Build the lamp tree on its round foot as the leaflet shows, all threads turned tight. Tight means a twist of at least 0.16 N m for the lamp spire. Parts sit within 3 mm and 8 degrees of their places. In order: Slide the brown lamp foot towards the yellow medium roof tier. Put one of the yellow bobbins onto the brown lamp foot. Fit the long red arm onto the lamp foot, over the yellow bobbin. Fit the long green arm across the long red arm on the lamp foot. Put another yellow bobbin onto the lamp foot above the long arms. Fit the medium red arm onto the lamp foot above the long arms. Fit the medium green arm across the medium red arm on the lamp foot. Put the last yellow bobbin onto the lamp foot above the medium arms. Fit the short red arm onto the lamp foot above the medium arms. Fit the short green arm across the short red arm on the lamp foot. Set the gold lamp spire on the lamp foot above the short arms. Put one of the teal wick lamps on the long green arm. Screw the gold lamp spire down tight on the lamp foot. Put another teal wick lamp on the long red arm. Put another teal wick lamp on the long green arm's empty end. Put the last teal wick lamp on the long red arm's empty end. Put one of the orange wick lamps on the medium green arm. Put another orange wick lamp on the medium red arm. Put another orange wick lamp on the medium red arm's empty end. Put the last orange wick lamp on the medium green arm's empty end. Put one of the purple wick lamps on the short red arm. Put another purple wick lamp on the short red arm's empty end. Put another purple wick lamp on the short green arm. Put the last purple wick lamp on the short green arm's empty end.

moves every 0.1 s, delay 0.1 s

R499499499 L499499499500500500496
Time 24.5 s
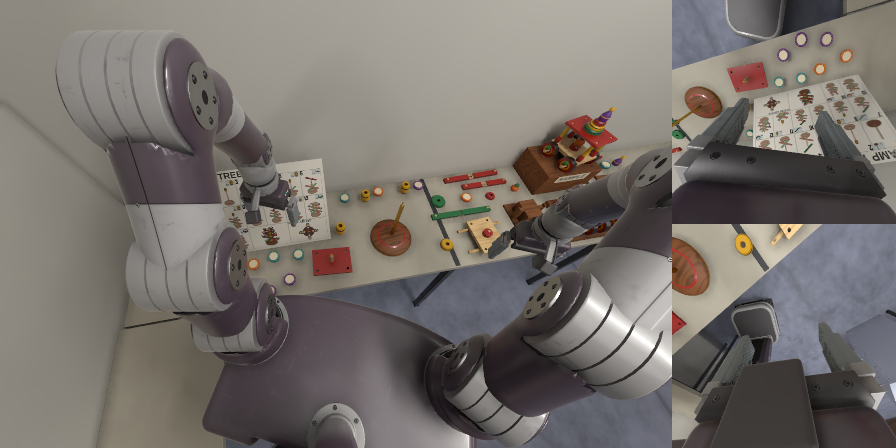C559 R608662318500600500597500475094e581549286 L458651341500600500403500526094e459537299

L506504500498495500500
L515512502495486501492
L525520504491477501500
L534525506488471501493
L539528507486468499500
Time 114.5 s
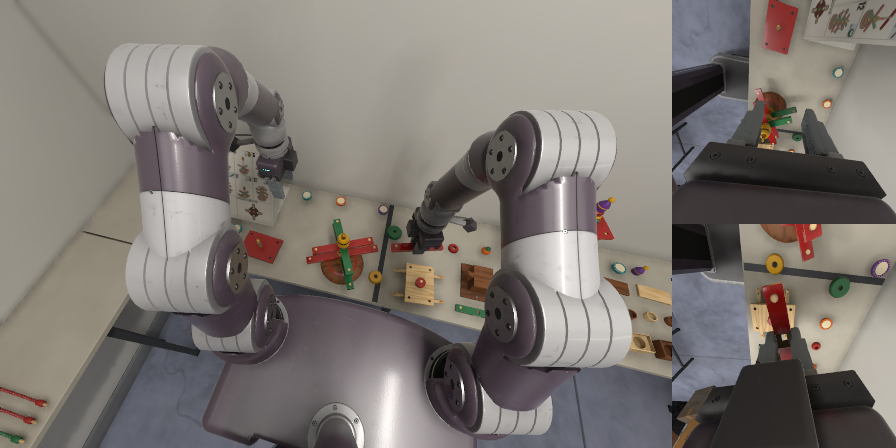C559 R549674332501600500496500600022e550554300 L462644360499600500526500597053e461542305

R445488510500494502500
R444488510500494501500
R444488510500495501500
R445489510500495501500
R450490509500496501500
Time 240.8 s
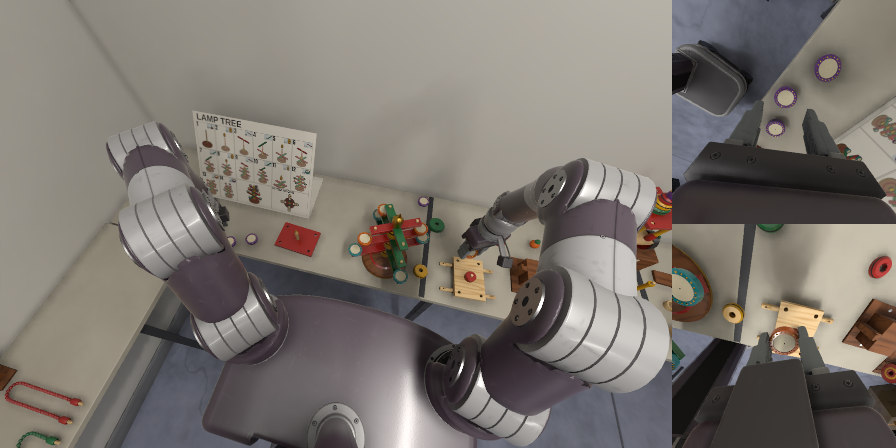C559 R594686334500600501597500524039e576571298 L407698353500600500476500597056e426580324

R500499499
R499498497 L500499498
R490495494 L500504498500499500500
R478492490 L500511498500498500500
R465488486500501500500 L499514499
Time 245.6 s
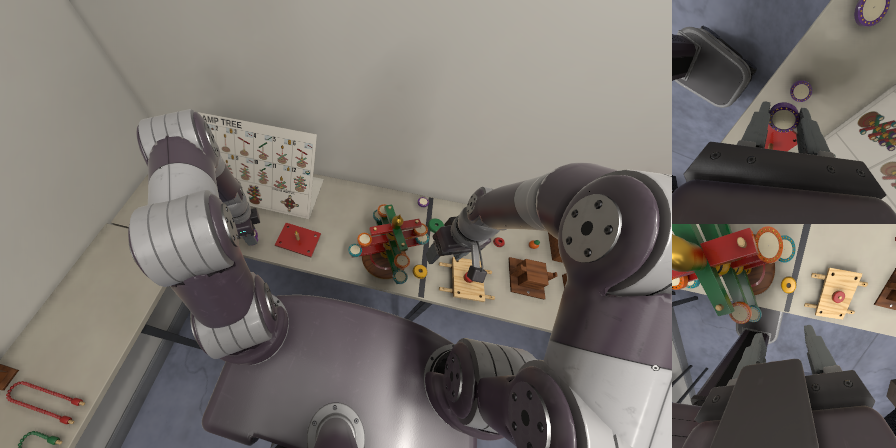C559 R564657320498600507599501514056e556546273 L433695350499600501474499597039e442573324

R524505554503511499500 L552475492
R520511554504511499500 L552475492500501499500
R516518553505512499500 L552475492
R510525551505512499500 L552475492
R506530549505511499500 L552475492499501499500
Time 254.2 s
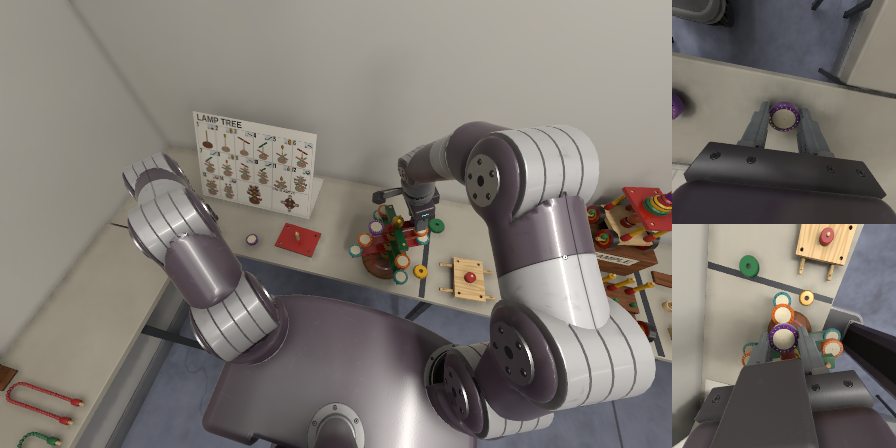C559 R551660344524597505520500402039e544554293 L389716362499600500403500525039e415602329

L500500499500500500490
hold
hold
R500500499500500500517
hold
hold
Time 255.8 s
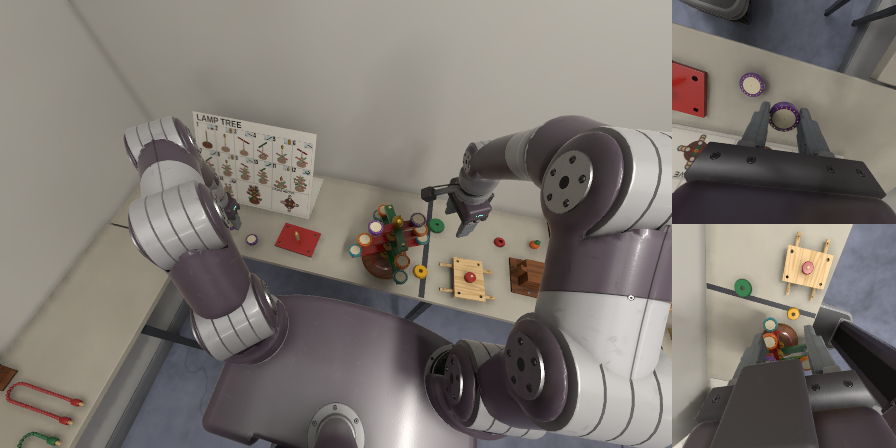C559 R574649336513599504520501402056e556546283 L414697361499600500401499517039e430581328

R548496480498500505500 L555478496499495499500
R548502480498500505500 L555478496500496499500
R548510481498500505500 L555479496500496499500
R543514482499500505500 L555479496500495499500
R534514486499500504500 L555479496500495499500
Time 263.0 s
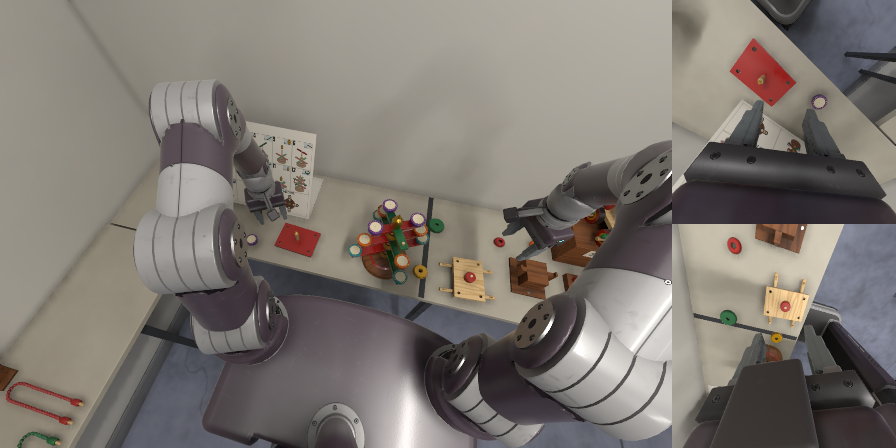C559 R605653323500600501520501402056e575549281 L448680356501600500403501475056e452561321

L455537500
L457536500501499501500
L466535499
L480532499
L492524499
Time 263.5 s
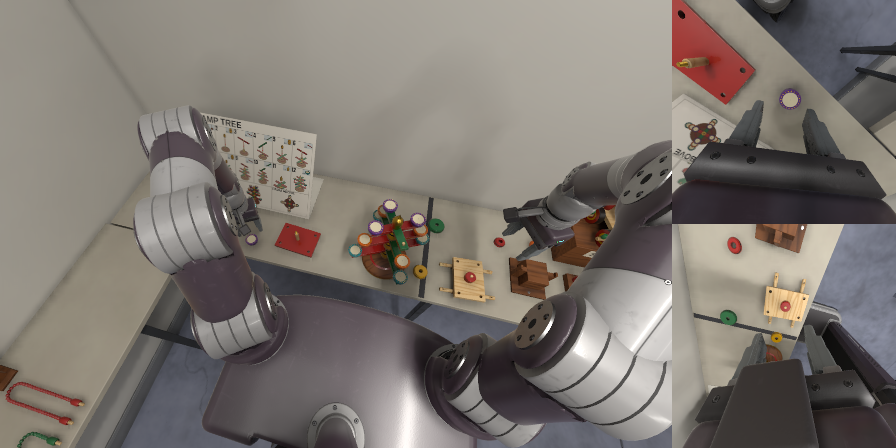C559 R606653323500600501520501402056e575549281 L425700356501600500404501473056e436580330

L498511499
hold
L500499499500500501500
hold
hold
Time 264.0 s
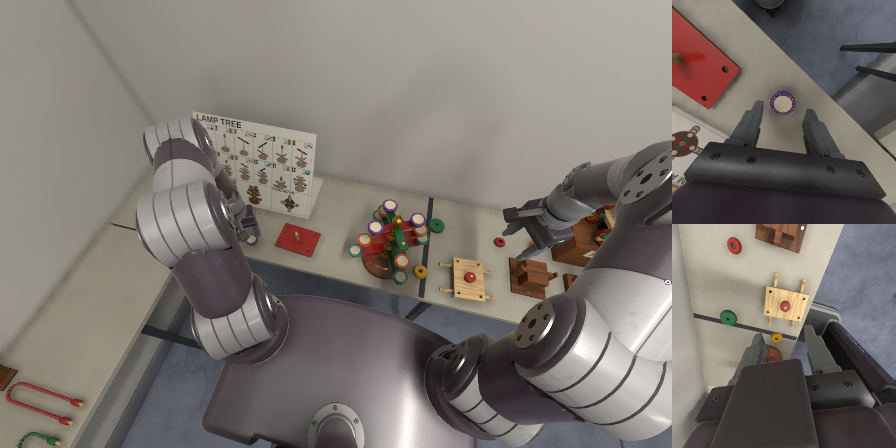C559 R606653323500600501520501402056e575549281 L424705356500600500404500473056e435583331

hold
hold
hold
L502499499
hold
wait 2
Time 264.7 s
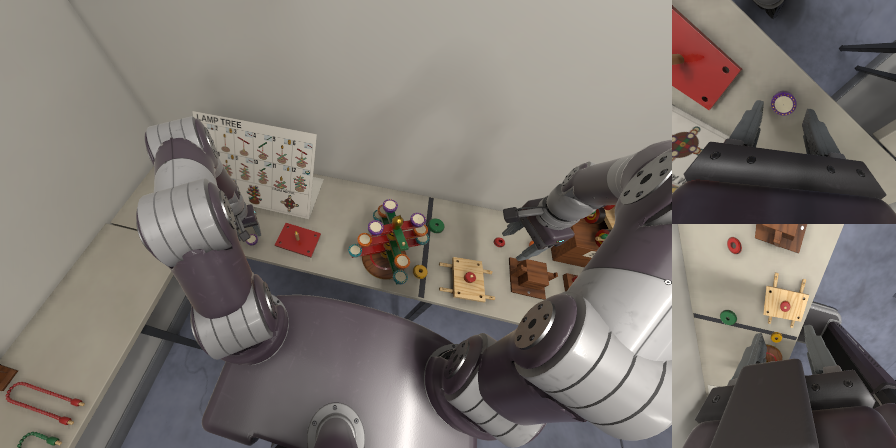C559 R606653323500600501520501402056e575549281 L425705356500600500404500474056e435583331

L500511499
L500522499
L500526499
L500521499
L500512498
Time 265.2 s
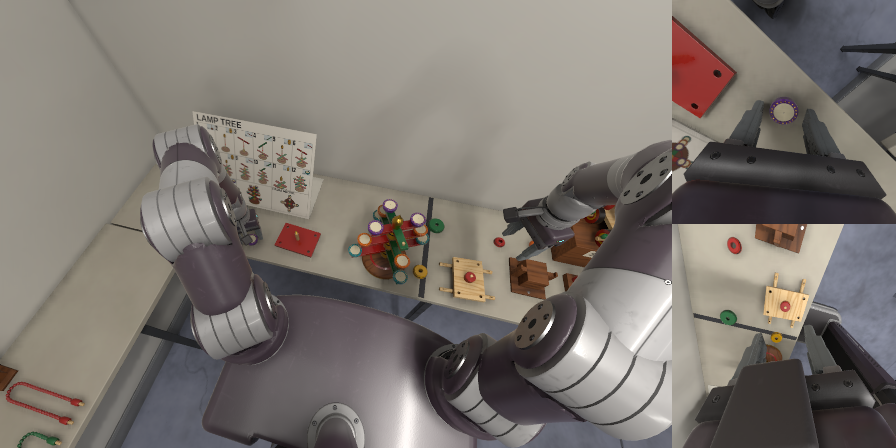C559 R606653323500600501520501402056e575549281 L425712356500600499404500474056e435589333

L500504499
hold
L500499499500500500475
hold
hold
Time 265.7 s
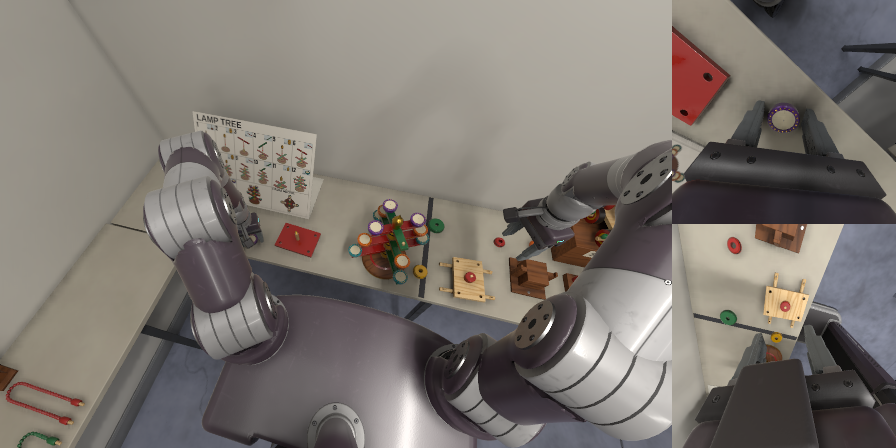C559 R606653323500600501520501402056e575549281 L425716356500600500404500474039e434592334

hold
hold
L500499499501500500490
hold
hold
L502485499
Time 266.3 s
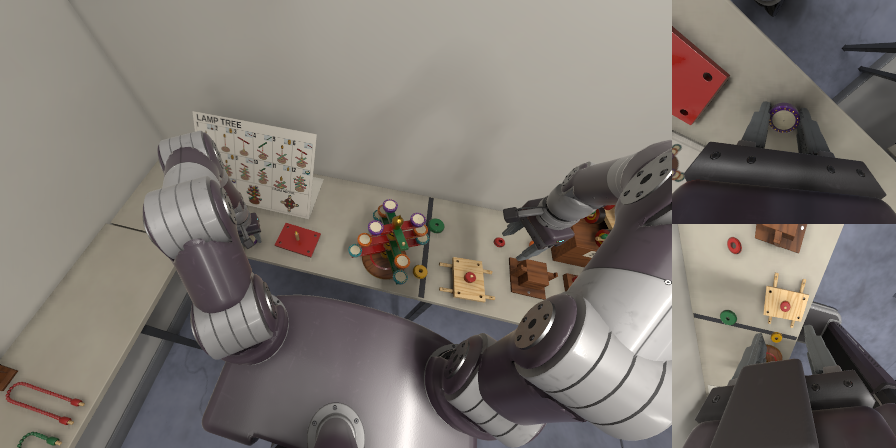C559 R606653323500600501520501402056e575549281 L424716356500600500404500473039e434592333

L506471498
L517463495
L528461491
L536460489499501500500
L540462489
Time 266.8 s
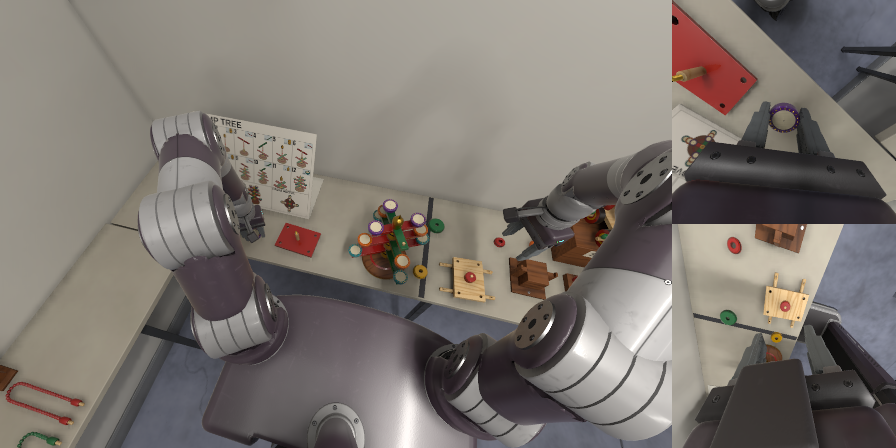C559 R606653323500600501520501402056e575549281 L433700354499600501404500474039e440579330

L542463488
L542463488
L542463488500501499500
L542464488
L542464488499501499500
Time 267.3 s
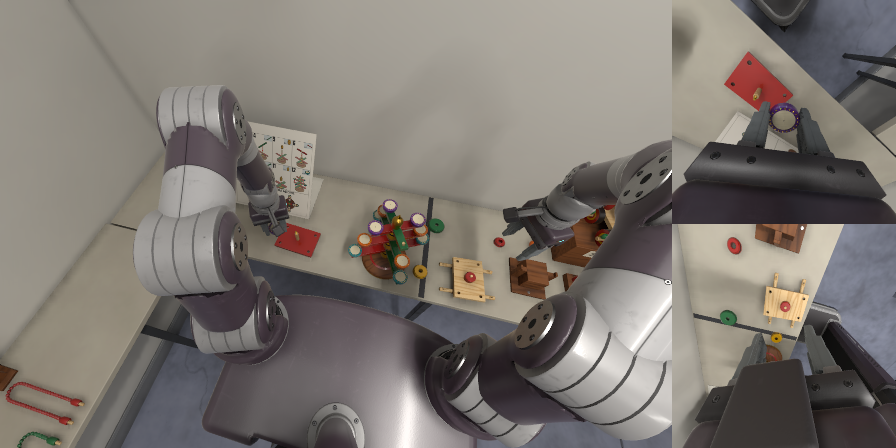C559 R605653323500600501520501402056e575549281 L454681349499600501403499475039e455562320

L542464488
L542464488499501499500
L543465488
L545467487
L547470487499501498500
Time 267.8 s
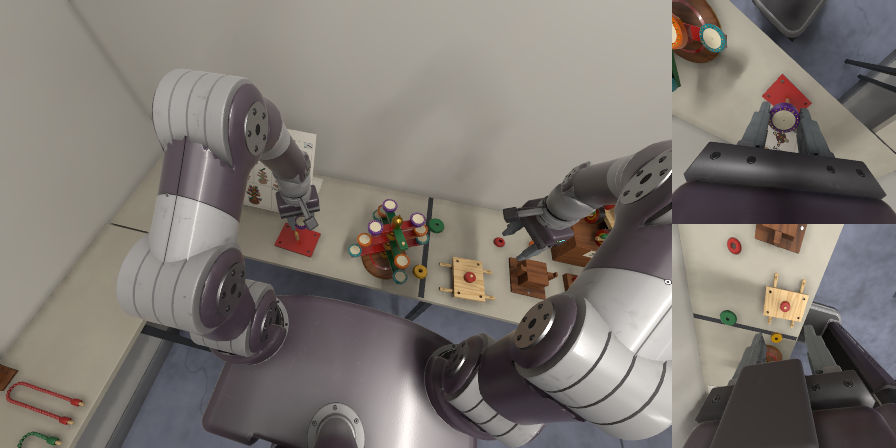C559 R605653323500600501520501402056e575549281 L476663344498600501403499476039e466549306

L549476486
L550481486500501499500
L552486485500501499500
L554490485
L555495485499501499500
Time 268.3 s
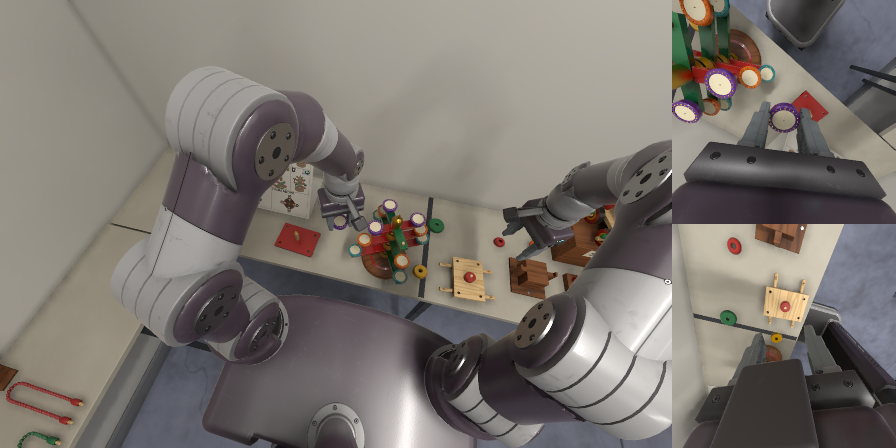C559 R605653323500600501520501402056e575549282 L502653337499600501403499478039e475544297

L554498485
L554499485
L554499485500501498500
L549500485
L541502487500501499500
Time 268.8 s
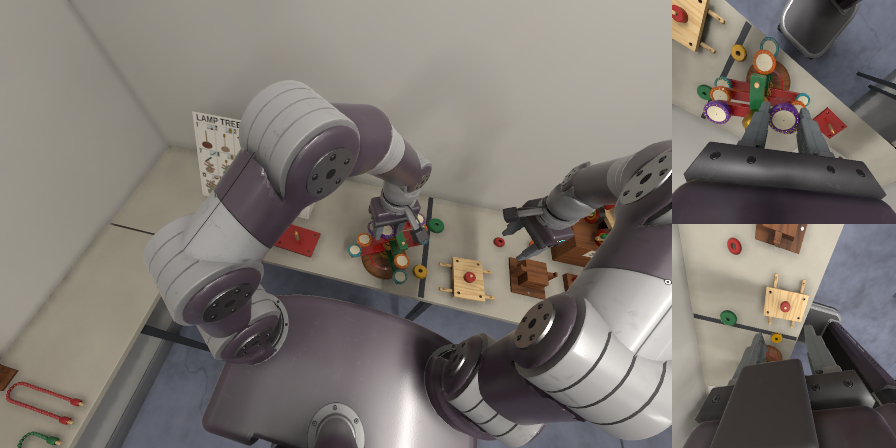C559 R605653323500600501520501402056e574549281 L530652330499600501402499479039e488547297

L526509492
L512516496
L503512499
L499504499
hold
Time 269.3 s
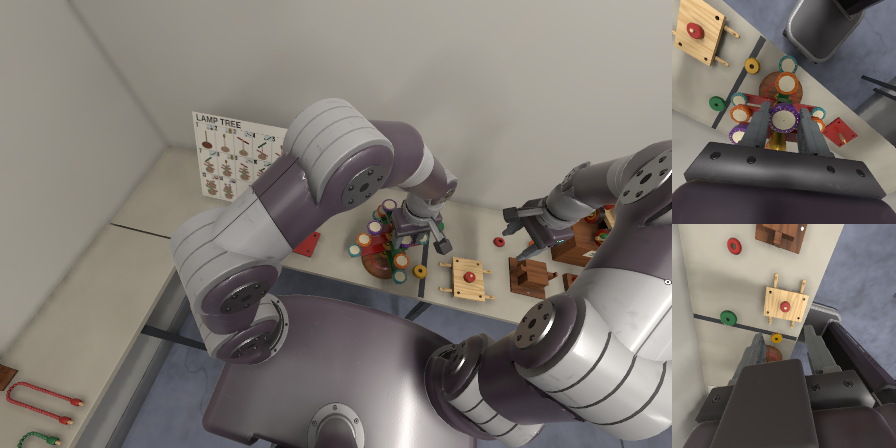C559 R605653323500600501520501402056e574549281 L539657328499600501402500480039e497552298

hold
hold
hold
L498500500
hold
L498499500
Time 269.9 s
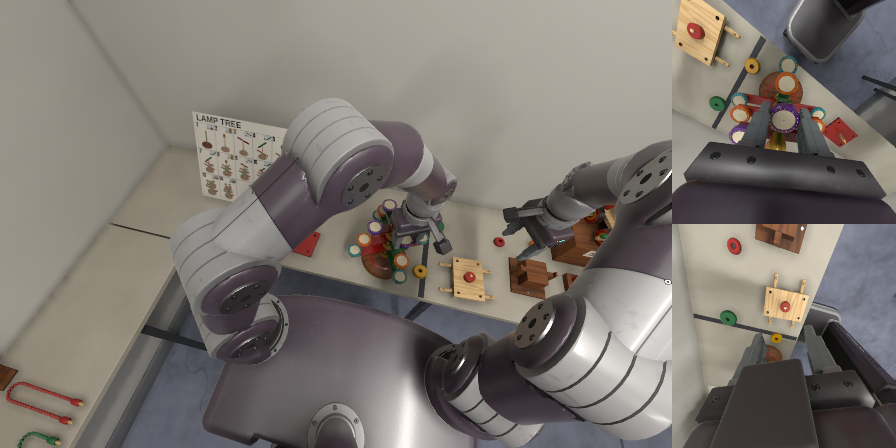C559 R605653323500600501520501402056e574549281 L539657328500600501402500480039e497552298

hold
hold
hold
L499502499
L499505499
L499507500
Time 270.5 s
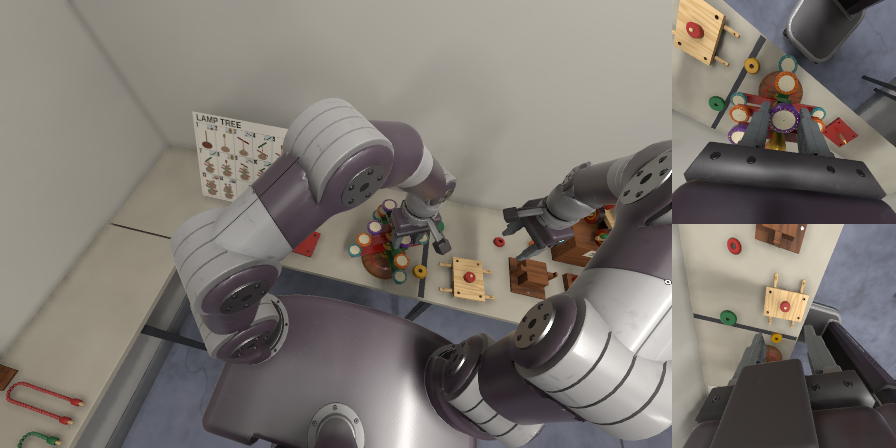C559 R605653323500600501520501402056e574549281 L539659328500600501402500480039e497553298

L499507500
L498507499
L498506499
L499503499
hold
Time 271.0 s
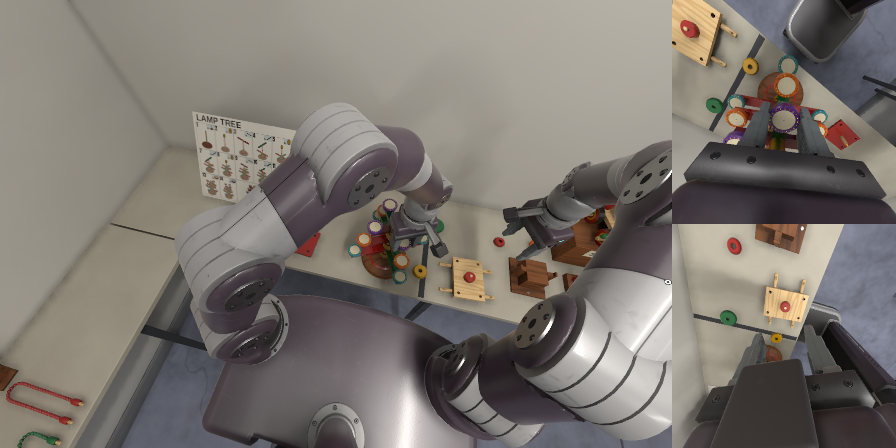C559 R605653323500600501520501402056e574549281 L539662328500600501402500480039e499555299

hold
hold
L498500499500500500517
hold
hold
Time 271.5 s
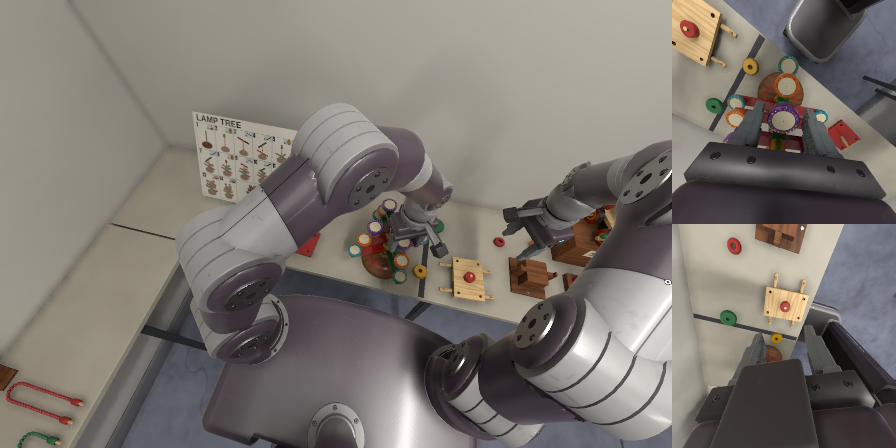C559 R605653323500600501520501402056e574549281 L539662328499600501402500480056e499555299

L499499500
L499491500
L499479499
L496470499
L490470500
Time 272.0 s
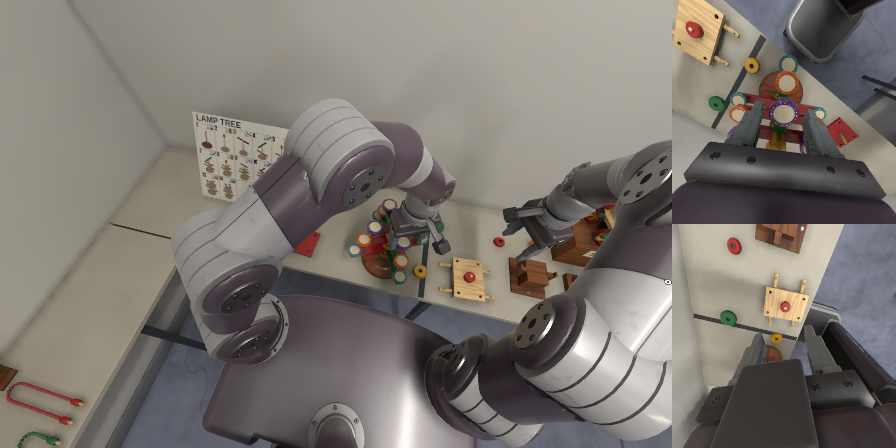C559 R605653323500600501520501402056e574549281 L539657328500600501402500480056e497553298

L478478503
L463490506
L452498508
L445502509
L444505509
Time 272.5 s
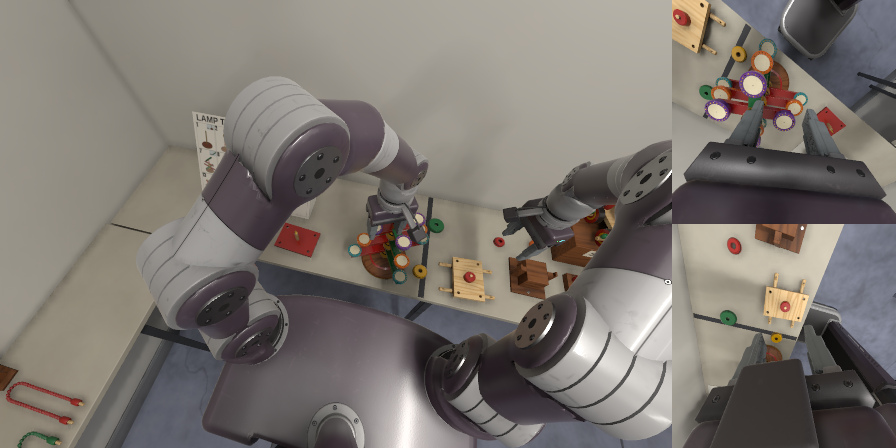C559 R605653323500600501520501402056e574549281 L523650331500600501402500480056e486546295

L443509508
L445514508
L446518508
L446521508500500501500
L446522508
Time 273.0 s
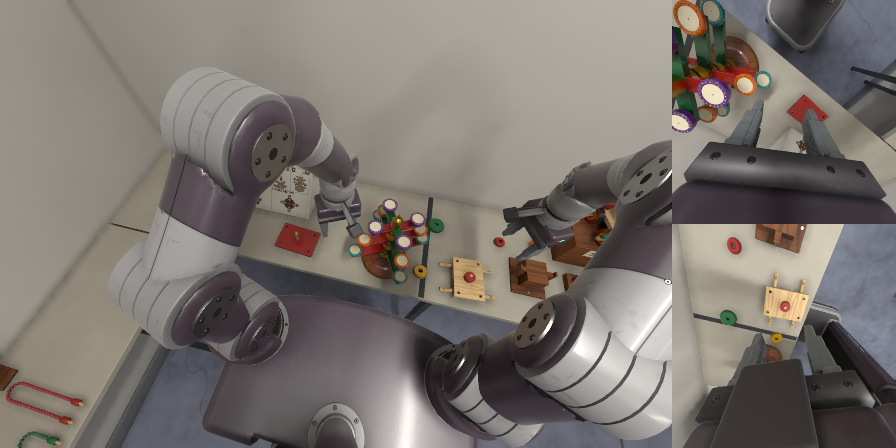C559 R605653323500600501520501402056e575549282 L495656335500600500402500480056e474544297

L452520507
L460517506
L473511504
L487505501
hold
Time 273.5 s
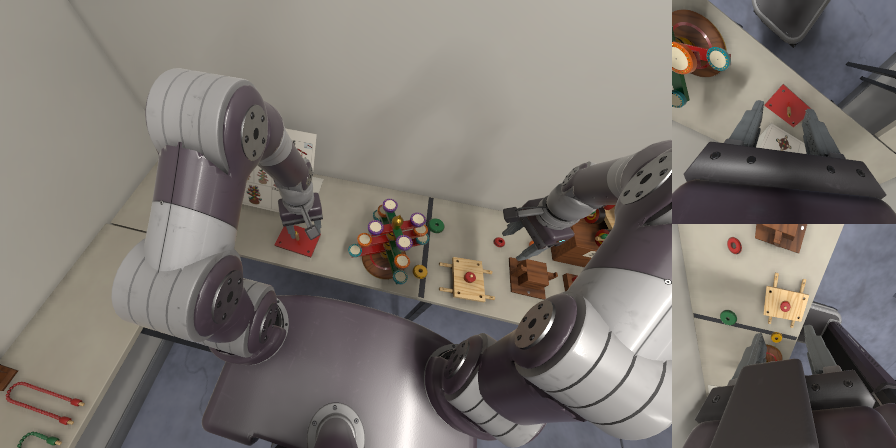C559 R606653323500600501520501402056e575549281 L476665338500600500402500480056e467547303

hold
hold
L499500499
hold
hold
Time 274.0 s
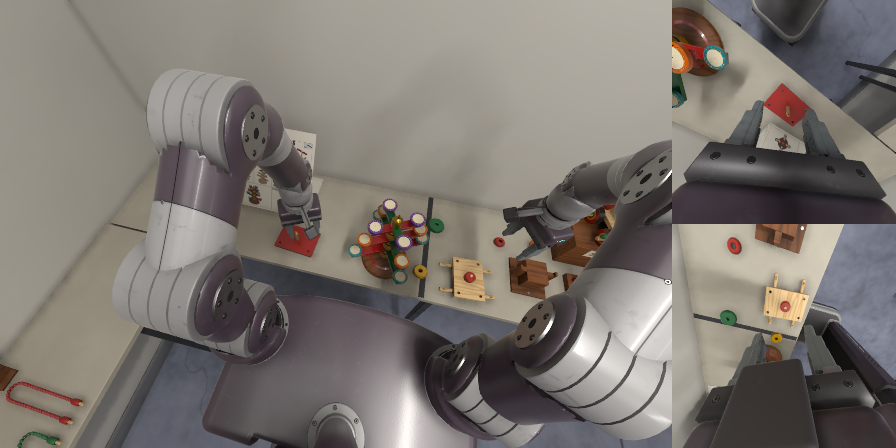C559 R605653323500600501520501402056e575549281 L475665338500600500402500480056e467547303

hold
hold
hold
hold
hold
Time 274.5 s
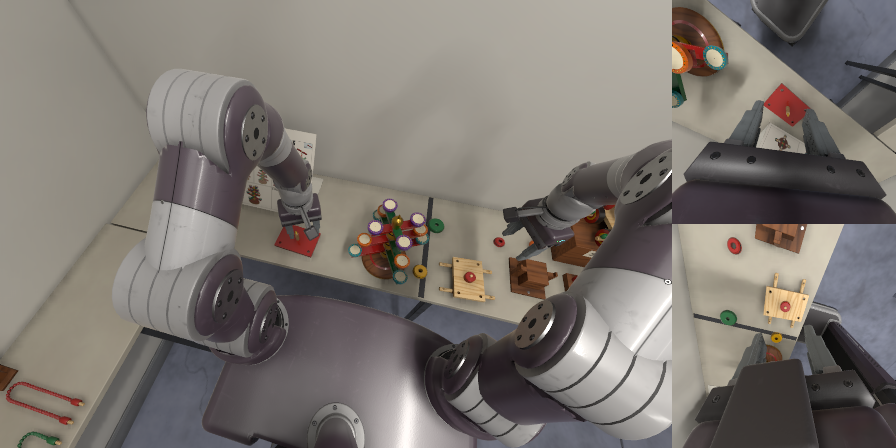C559 R605653323500600501520501402056e575549281 L475665338500600500402500480056e467547304

done
